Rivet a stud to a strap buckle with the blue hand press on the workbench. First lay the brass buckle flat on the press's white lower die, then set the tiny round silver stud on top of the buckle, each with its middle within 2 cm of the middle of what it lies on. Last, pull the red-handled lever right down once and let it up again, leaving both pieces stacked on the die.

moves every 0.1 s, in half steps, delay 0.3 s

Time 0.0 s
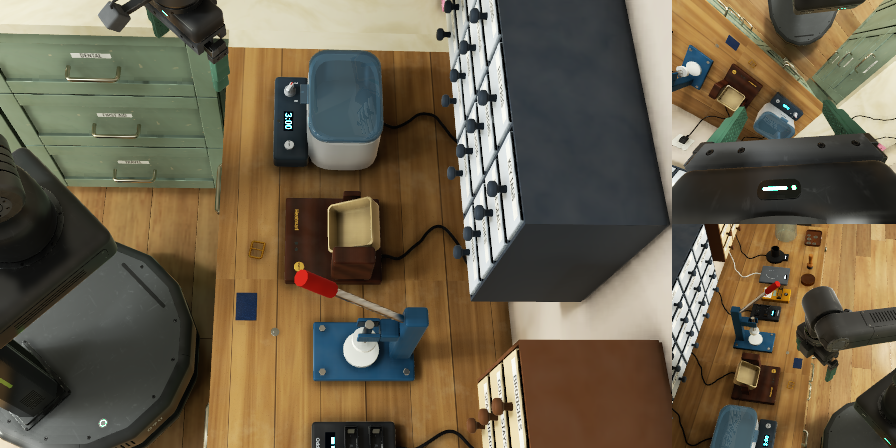C566 R464720405500600500428500569110e375663381

hold
R495506499501504502500
R487516494503510505500
R475534485506520510500
R463552477512532516500
R461570469516546523500
R466580462517558529500
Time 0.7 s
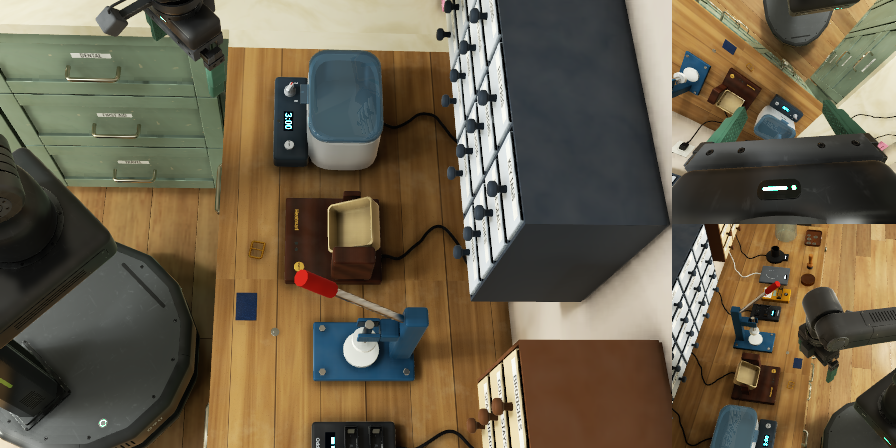C566 R461724404496600503434495575110e374663381

R478584459518564531500
R491580461518566531493
R502576464517566532500
R510572466517566532481
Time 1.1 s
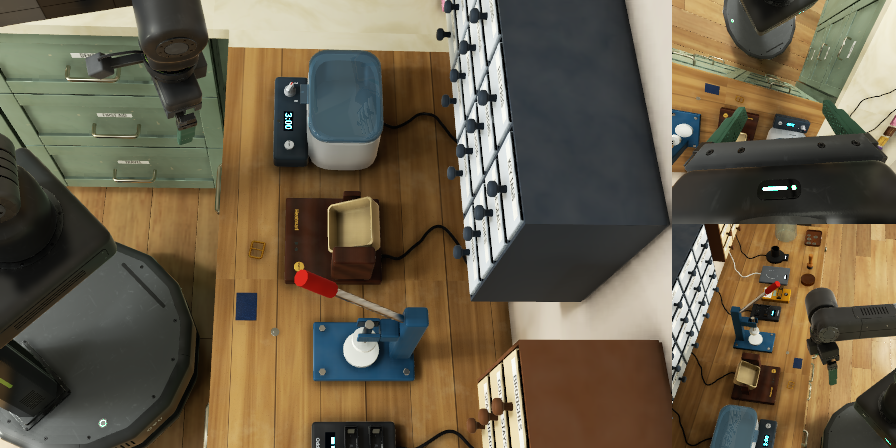C566 R454741396481596521473474593110e375663382

R517568469517566532500
R522564471517566532485
R528562472515566533500
R533562474515564533488
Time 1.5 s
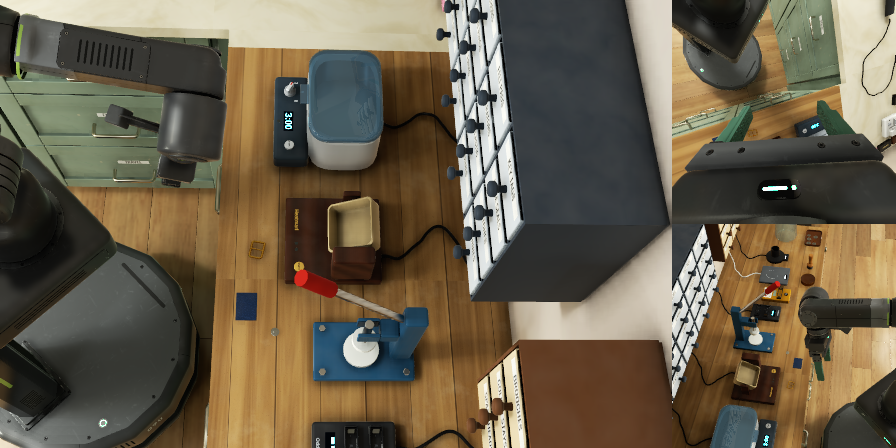C566 R456757388475585546529461588091e390663382

R537562476517564532500
R540562477518564534494
R542564477516564535500
R543566479516564535500
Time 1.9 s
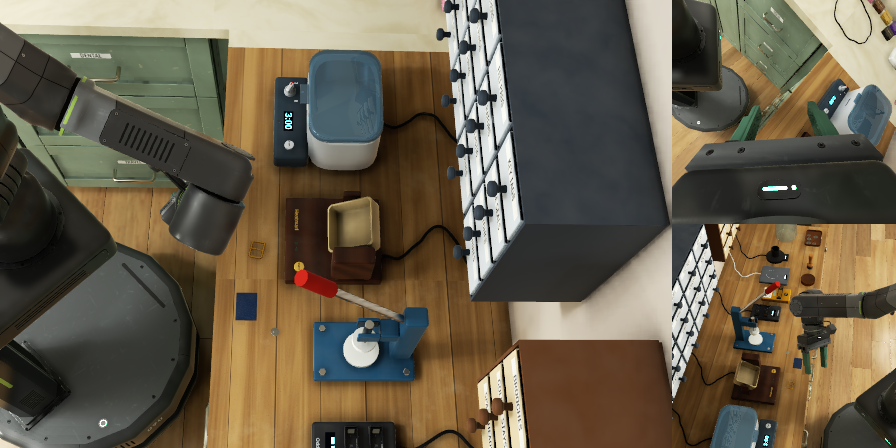C566 R463771382483572567575466556067e409667374

R545570483518564534500
R548576483520562534500
R547578486516548528500
R541576490507528517500
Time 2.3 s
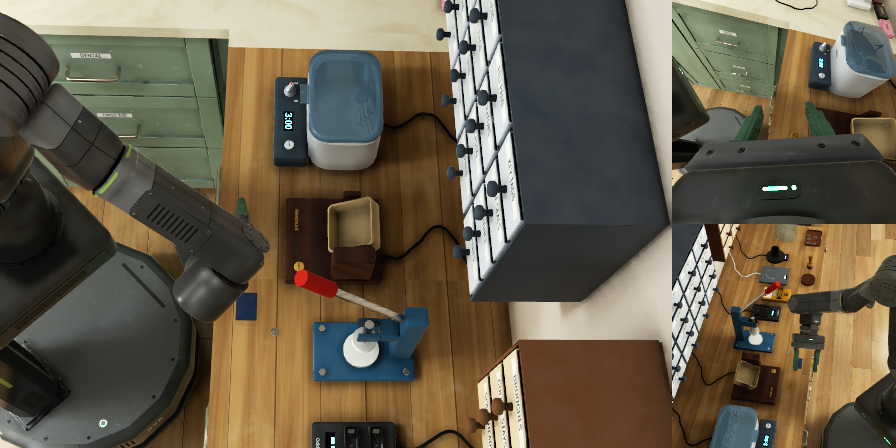C566 R473786377502560580599486508061e425676363

R528562497501512506500
R516542500500504500500
R507522500
hold
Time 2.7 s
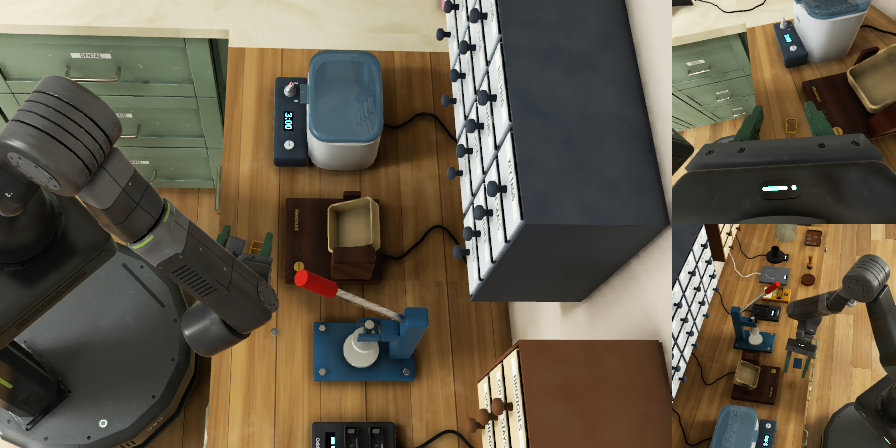C566 R482802375514554583599501483061e439687353

R498500501
hold
hold
hold
hold
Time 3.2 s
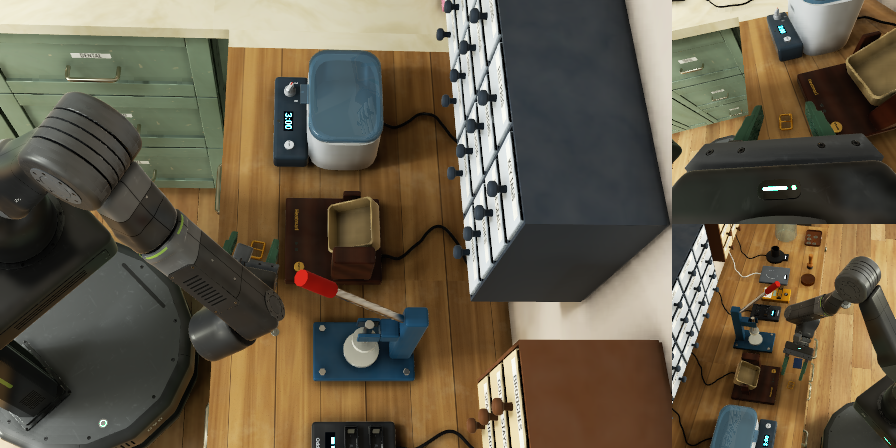C566 R484805375514554583599500483061e442689352

R497498502
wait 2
R499500503500500500482
R500506504
R501516506
R501534509
R500546512
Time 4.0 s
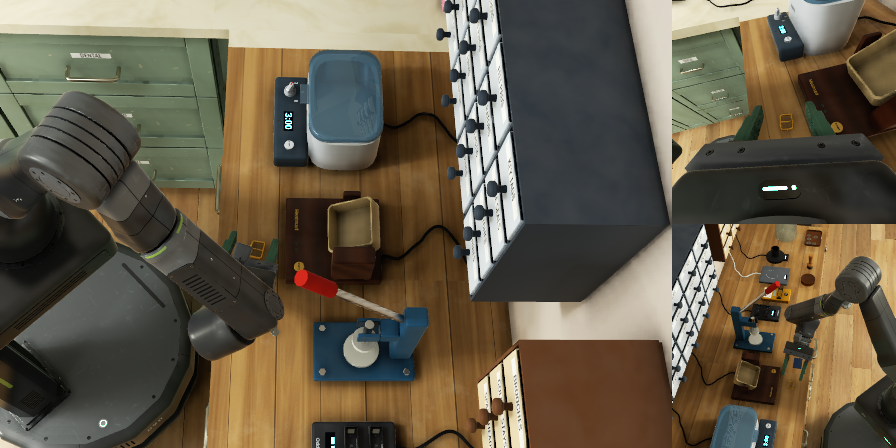C566 R483805375514554583599500483061e442689352

R502544511
R500534507
R498522504
R498512501
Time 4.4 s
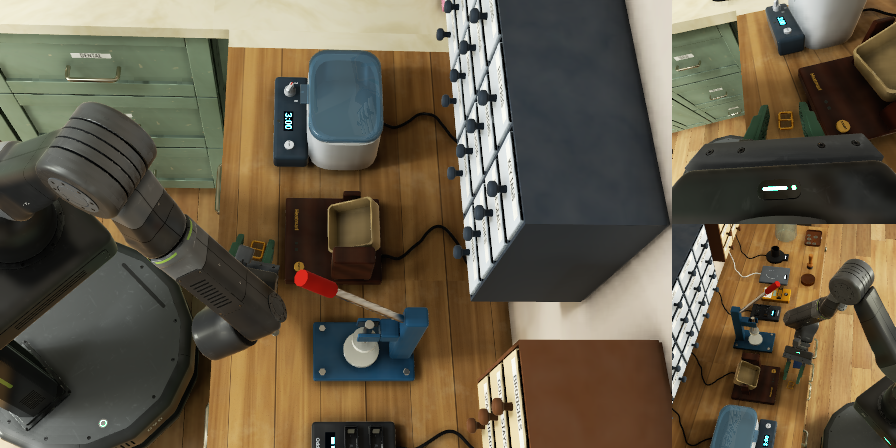C566 R484813377514554583599500483043e448695351

hold
hold
R498500501500500500476
hold
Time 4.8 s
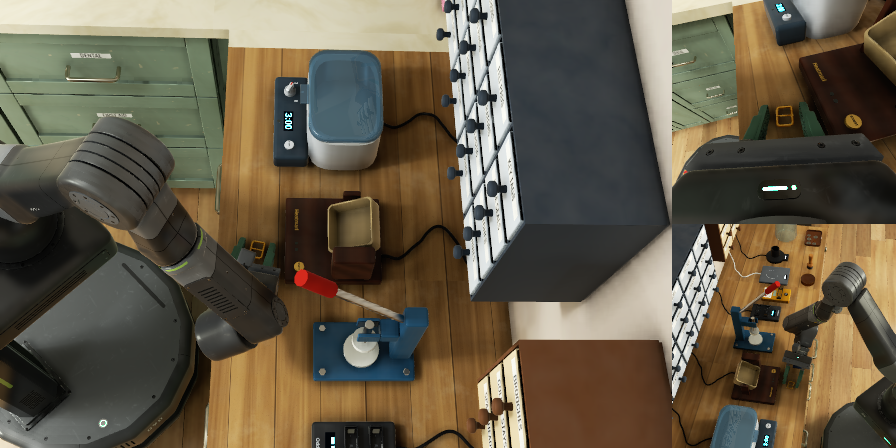C566 R484818377514554583599500483042e450697350

hold
hold
hold
hold
hold
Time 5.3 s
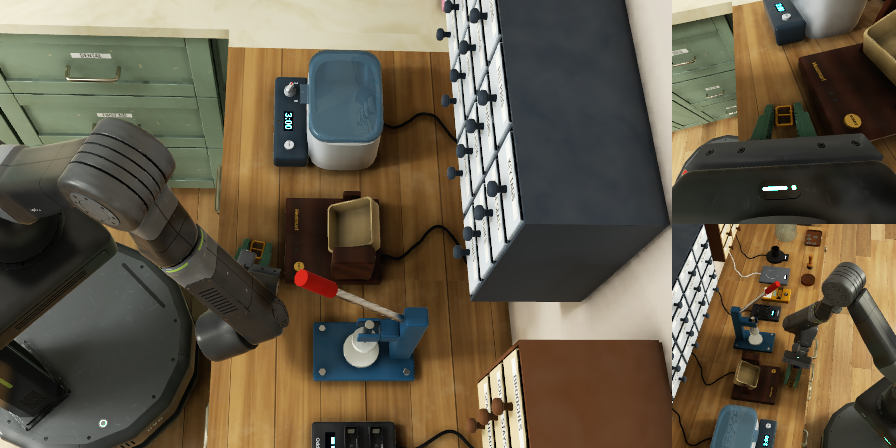C566 R484818377514554583599500483025e450697350

hold
R500488500
R502472496498502501500
R507452484500510500500
R512438472500520500500
R522444455500532500500
R531460442499544498500
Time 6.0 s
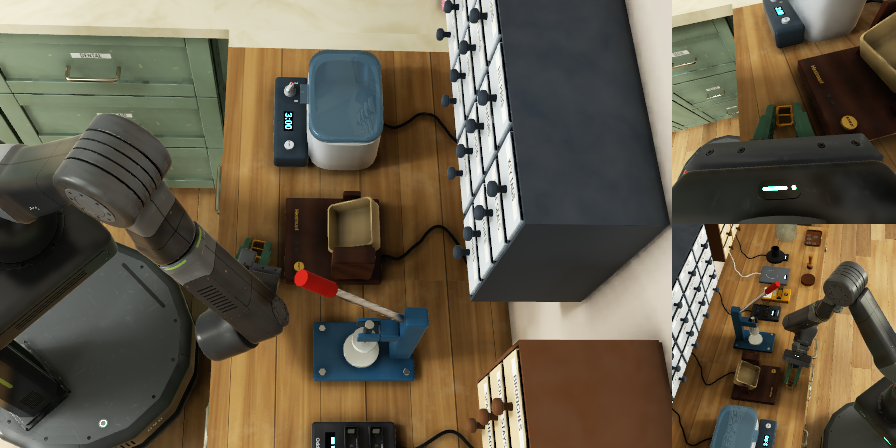C566 R485814376515555582598500481025e446693351

R536478435500548500500
R534492436500548500500
R533500439500550500500
R533500441499550498500
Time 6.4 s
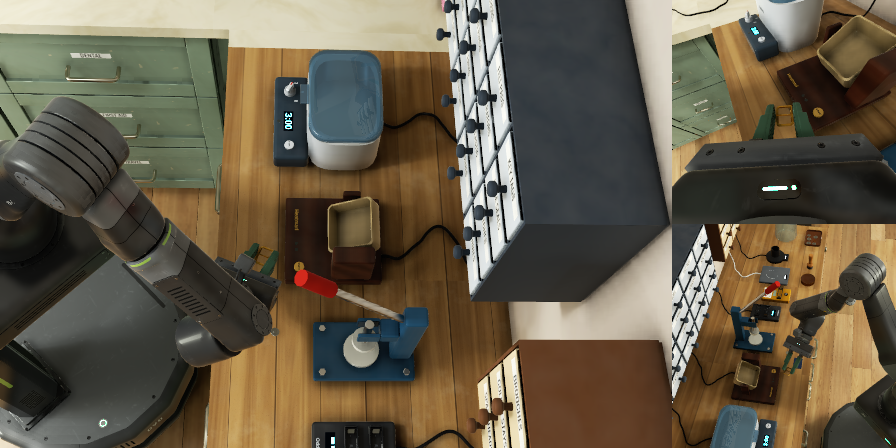C566 R490803365537555575590500456025e436686348

R531500442499548498500
R530500441500550500500
R532500440500550500500
R532500437500548500500
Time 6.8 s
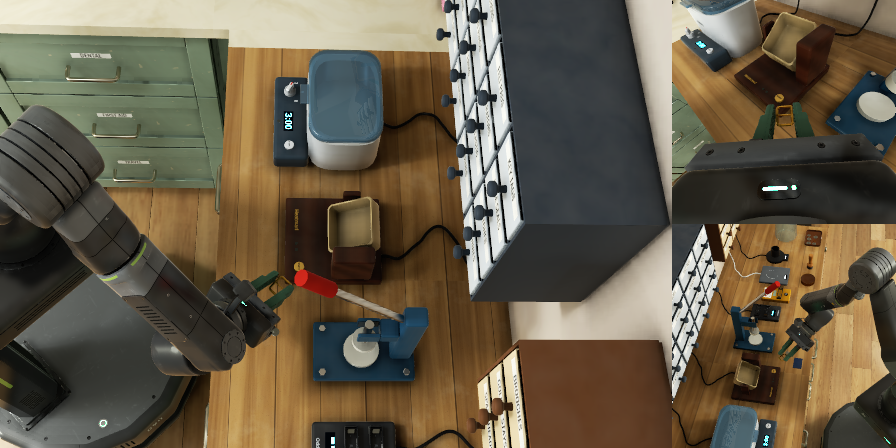C566 R498803352562554557567500426025e431685344

R538502438500548500500
R546506440498546501500
R560514460498540501500
R573520482499530498500
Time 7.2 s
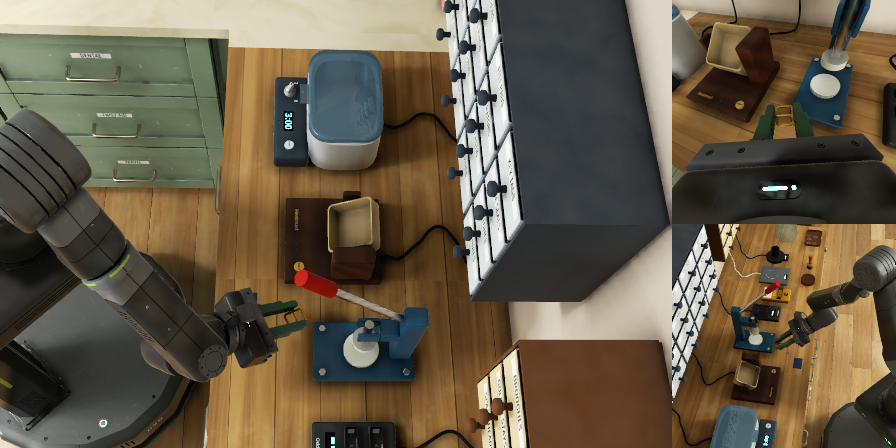C566 R505803338578554531536501407025e430685343

R573522499499516498500
R567520507
R553518508
R539514507
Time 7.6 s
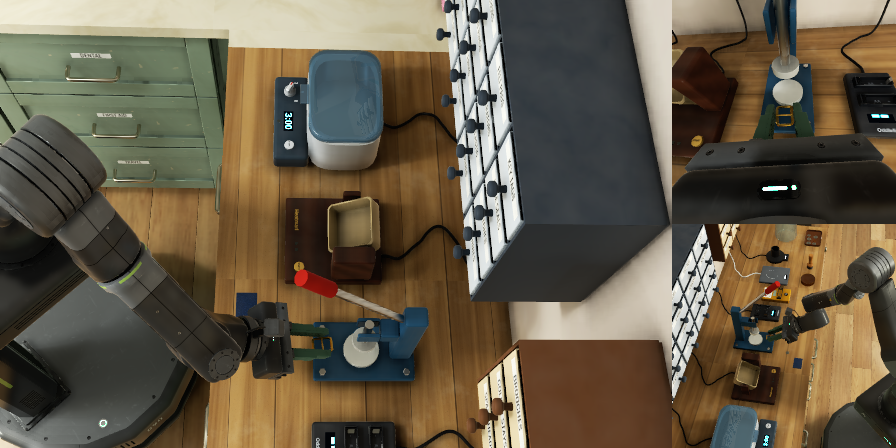C566 R519807330583555508510501400025e437689344

R524510505
R511506503
R504502502
R501500502
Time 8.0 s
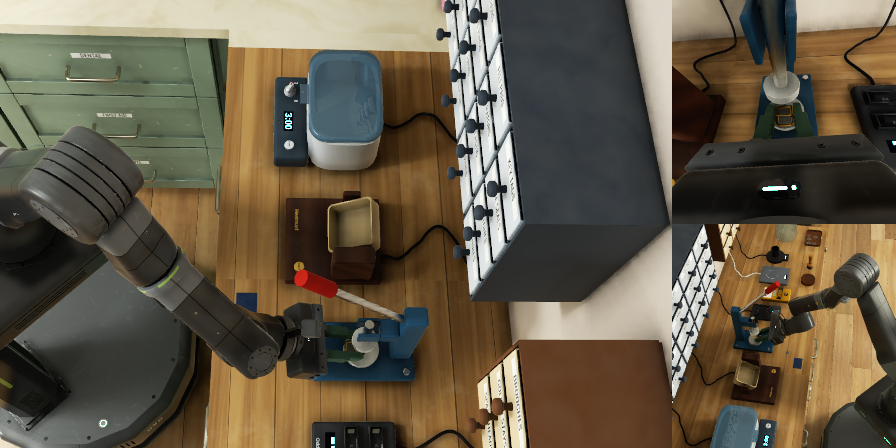C566 R530811331583554508509500400025e443694344

hold
hold
R498500501500500500513
hold
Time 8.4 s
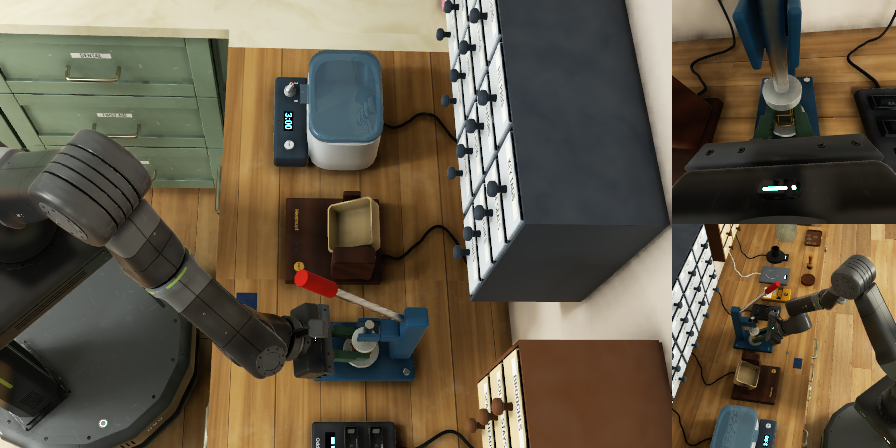C566 R531812331584554508509500400025e444695344

hold
hold
hold
hold
R490494499
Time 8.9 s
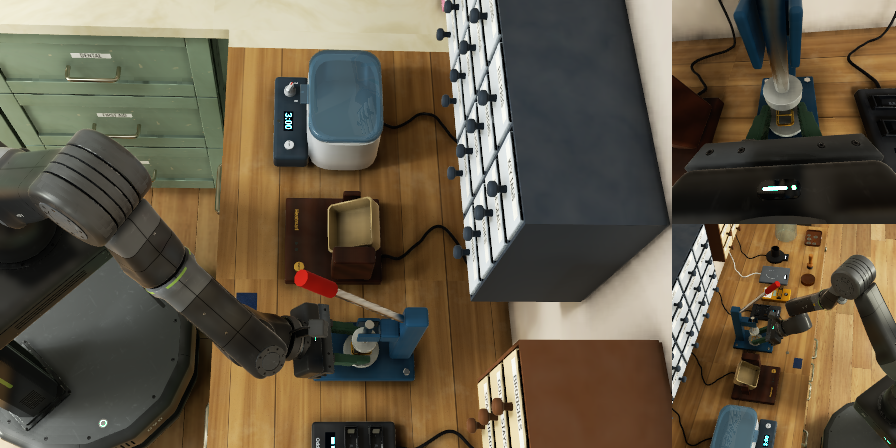C566 R531812331584554508509500400038e444695344

R478486499
R461472497
R442464497500500500506
R422462502
R407466511
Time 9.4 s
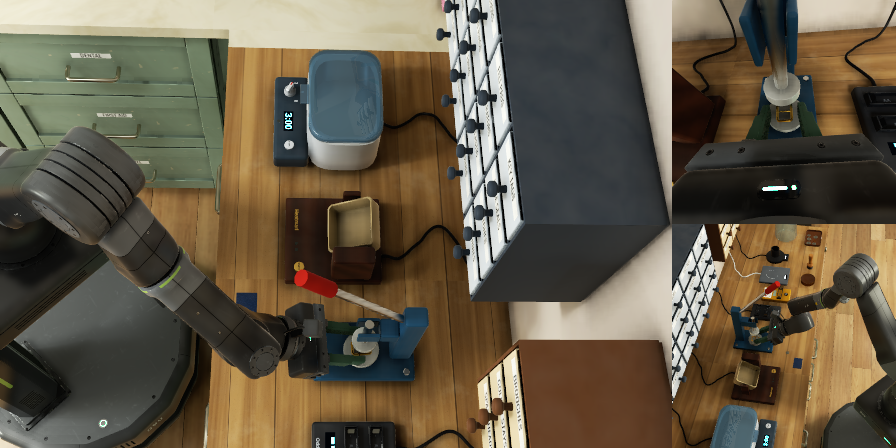C566 R527809330584554508509500400038e440691344

R399480522500502500500
R403498532
R418516530
R437526523
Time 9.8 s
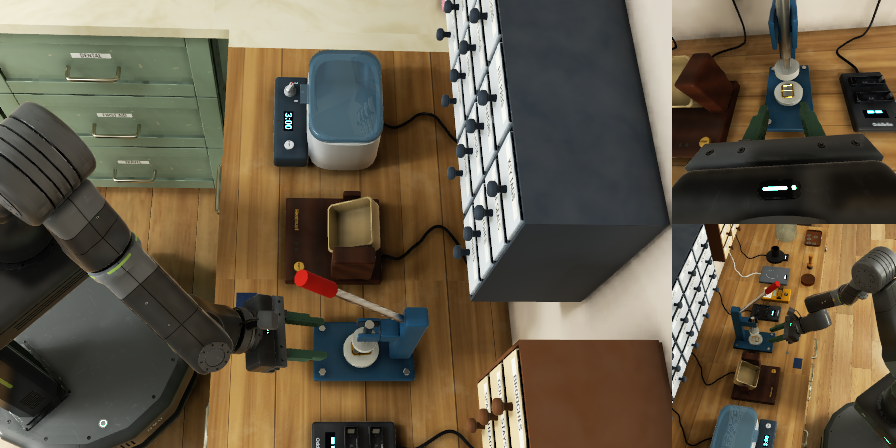C566 R507802332584554507508500400044e428682346

R461526516
R480520509
R491512505
hold
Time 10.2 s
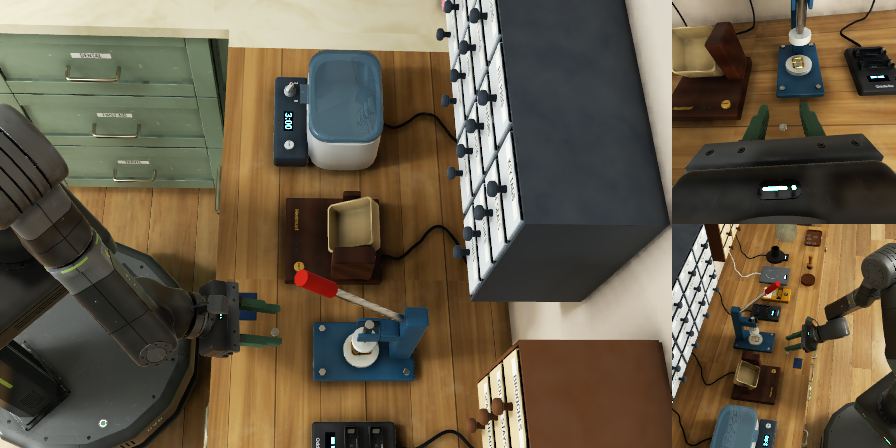C566 R493806338584554507508500400044e425682342

hold
hold
R505510504500500500488
R509524504
R514536504
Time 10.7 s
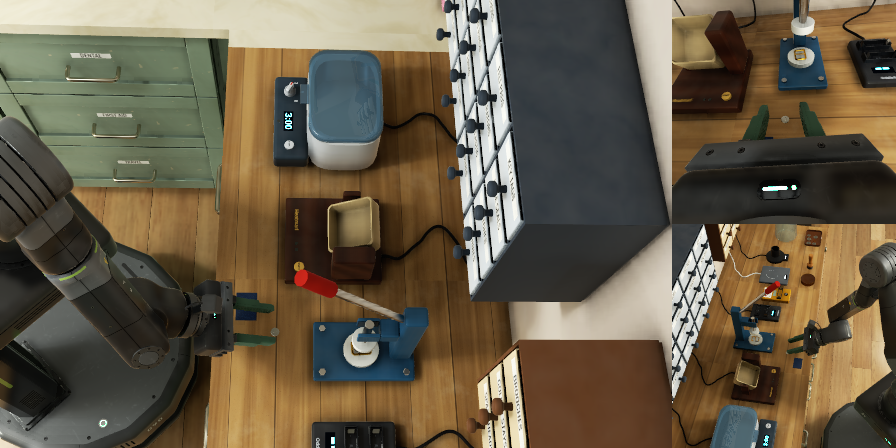C566 R492808338584554507508500400044e426683341

R512542505
R506532503
R501516502
R499506503
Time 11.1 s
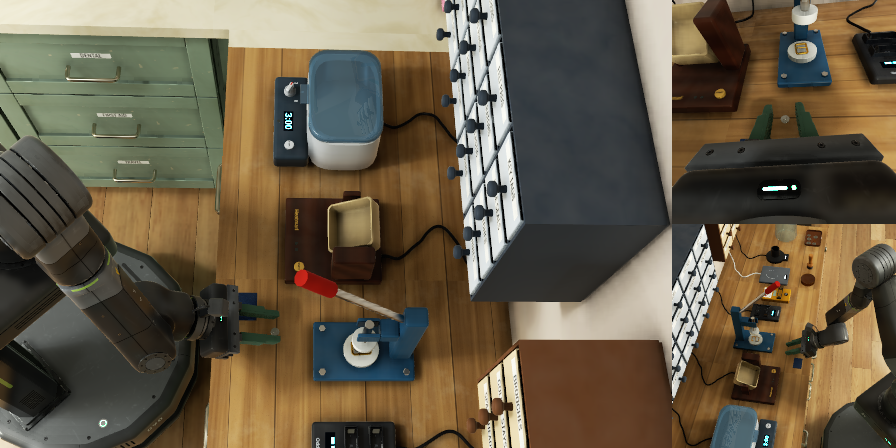C566 R495815338584554507508500400032e432690336

hold
hold
R499500503500500500477
hold
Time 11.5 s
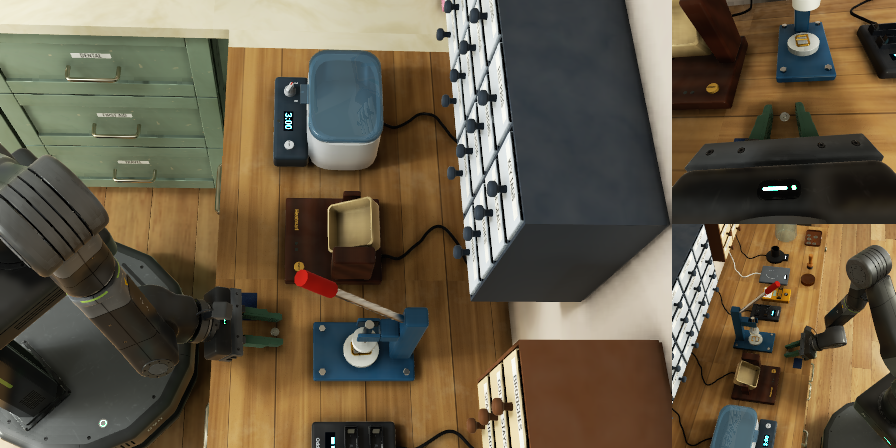C566 R495818339584554507508500400032e434692334

hold
hold
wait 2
R498500501498500501495
hold
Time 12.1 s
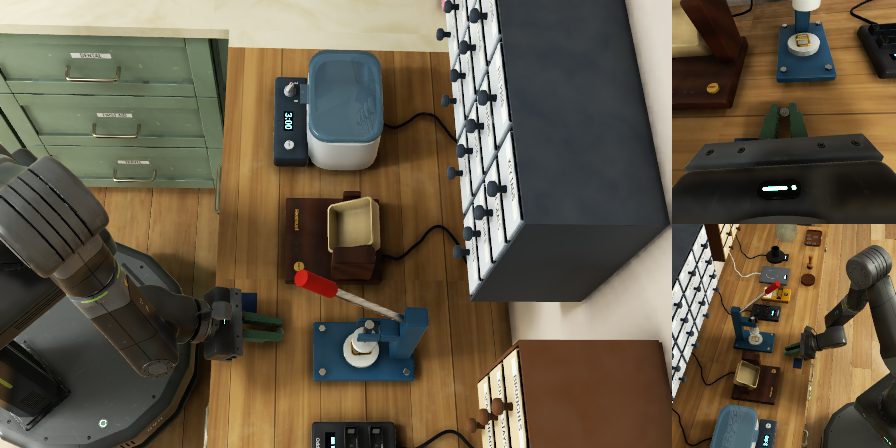C566 R495818339584554507508500400014e434692334

hold
R500488500
R503474498
R512450493
R525434483
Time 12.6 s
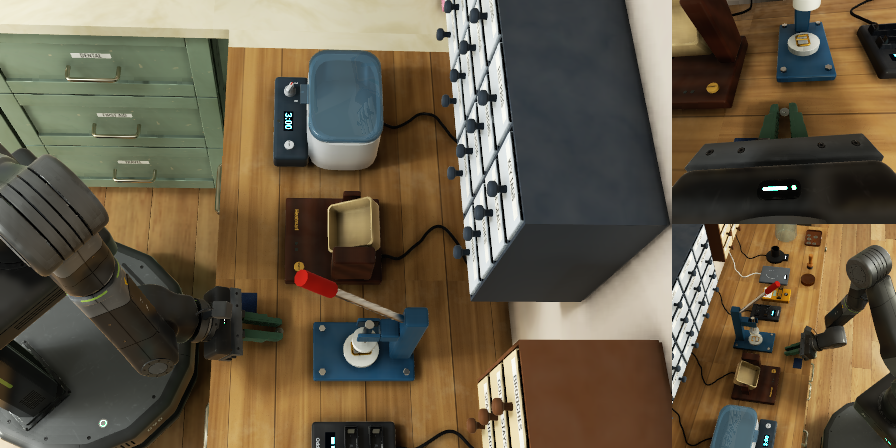C566 R495817338584555507508500400014e433691335

R549444464
R573466450500500500500
R587492463
R587508486500500500500
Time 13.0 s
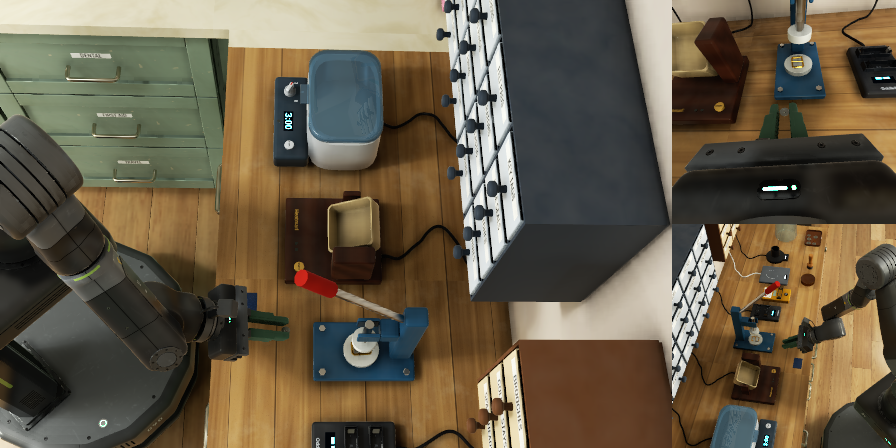C566 R501805334584555507508500400014e427683343

R578516503
R568518509
R552518506
R538514505
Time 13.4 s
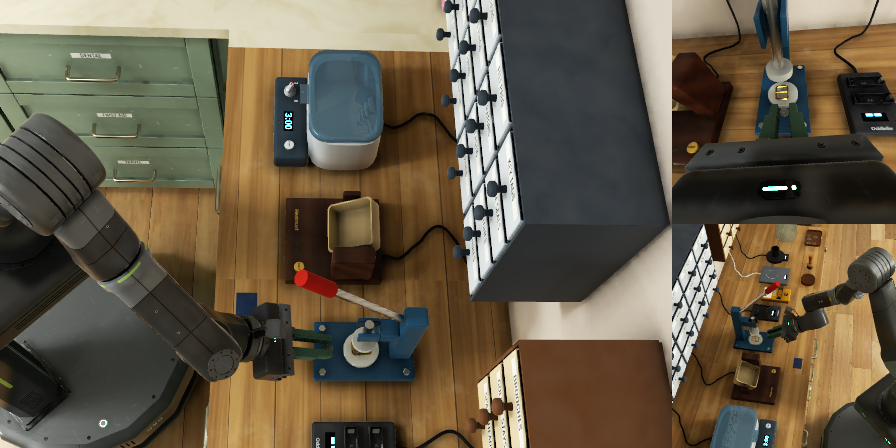C566 R520806329583555508509500400014e436688344

R523510503
R511508503
R504502502
hold
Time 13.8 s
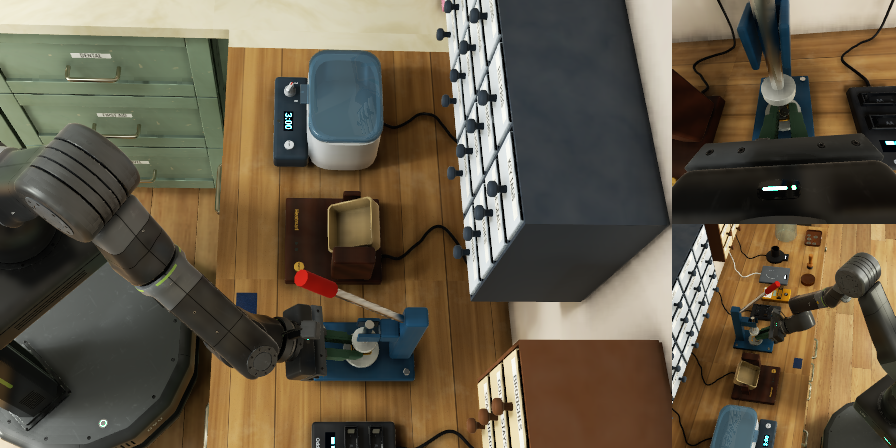C566 R529810330583555507509500400014e442693344

hold
hold
R498498501500500500513
hold
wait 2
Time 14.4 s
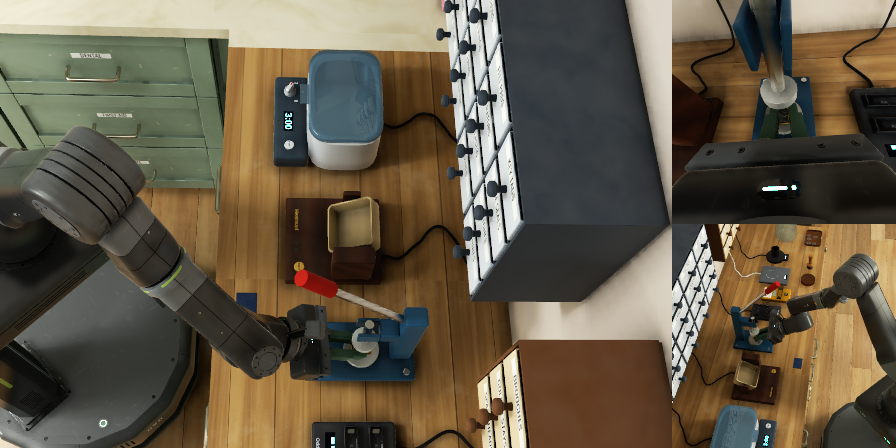C566 R530810330583555507509500400014e443693344

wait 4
R487492501
R473482497499498498500
R453462495496494498500
R436444494494488497511
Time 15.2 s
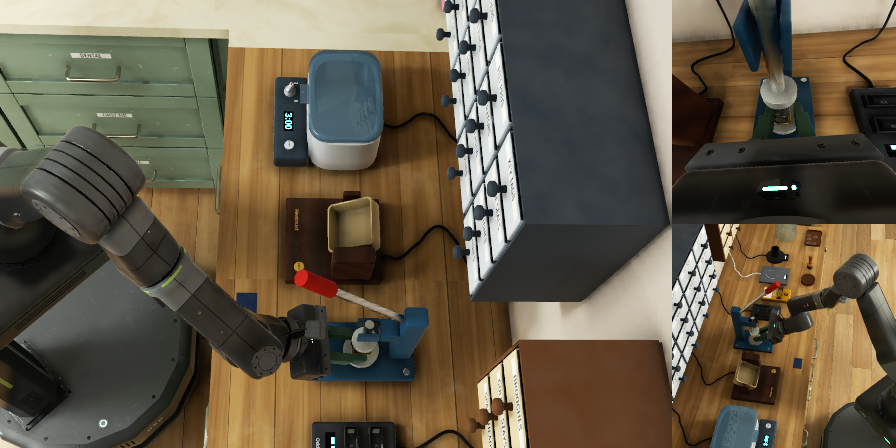C566 R530810330583555507509500400027e442693344

R432414491486478492500
R438392490481470488526
R448380491476462484500
R455376491474458483500
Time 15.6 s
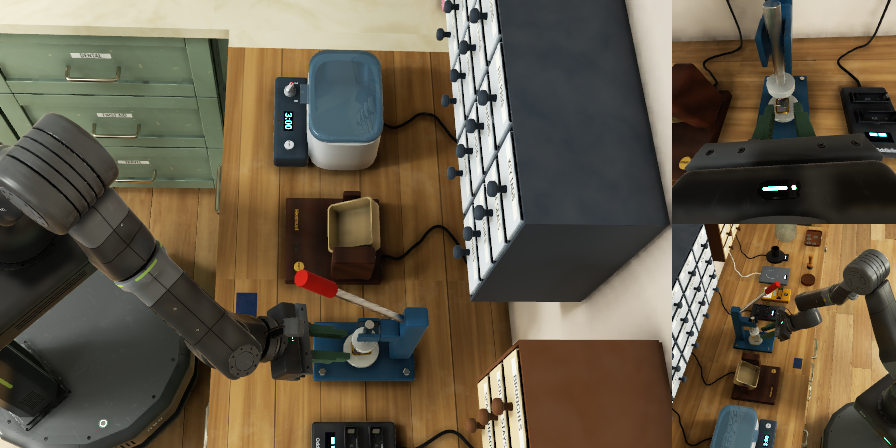C566 R518800328584553511516496401027e429683346

R463372492472456484500
R468370493471454482500
R474370495471454482500
R479370496474456483500
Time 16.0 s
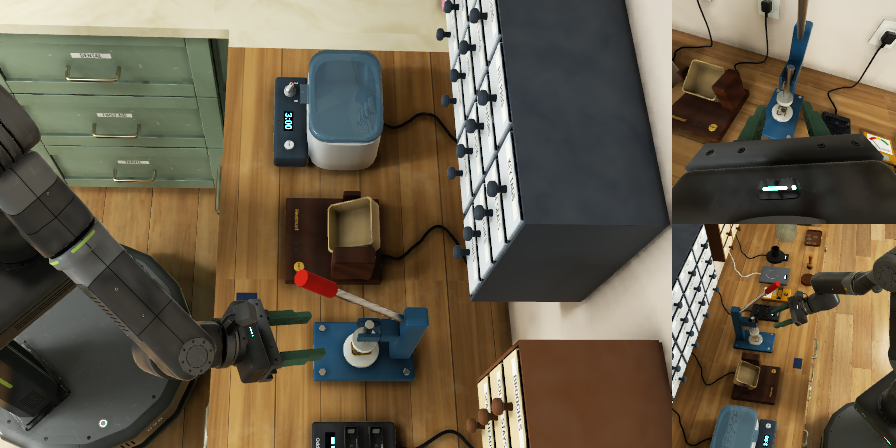C566 R507774326585546526541475412053e412672353

R489368504476462484500
R503378512478468487500
R530426527486478492500
R551478540492488495500
